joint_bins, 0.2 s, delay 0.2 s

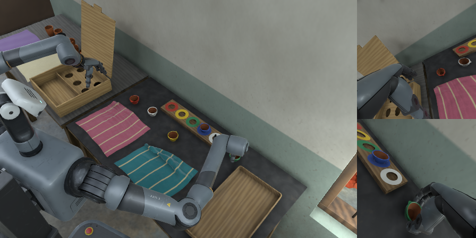R joints 15 64 -11 84 62 -55 5, 609 -522 835, 0 0 -100, 100 0 0, 47, tips 17 13 124, 26 77 125, 6 77 125, -15 76 121. L joints 75 83 -59 105 -103 69 -136, 578 210 1037, 0 0 -100, -100 0 0, 96, tips 17 13 122, 29 -106 123, 6 -107 125, -18 -107 121. Torso joints 601. Base. Camera -239 -650 1945, 61 31 -73, 45 -89 0

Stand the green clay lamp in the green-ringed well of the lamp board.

128 128 128 128 128 128 128 84 129 135 127 128 125 127 128 126 128 128 128 128 128 128 128 128 128 128 128 255 128 128 128 128 128 128 128 128 128 128 128 128 128 128 128 128
